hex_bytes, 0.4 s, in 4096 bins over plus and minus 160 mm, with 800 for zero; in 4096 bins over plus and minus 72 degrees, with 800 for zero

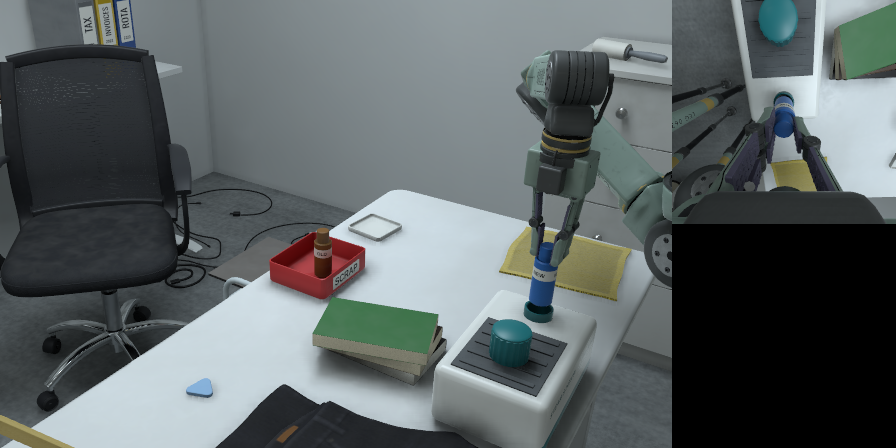R 310 474 885, 0 100 0, -81 0 59, 22. Base. Camera 694, 0 45 90, 100 -1 0

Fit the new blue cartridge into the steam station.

8037FF94F800800800DA7800800800
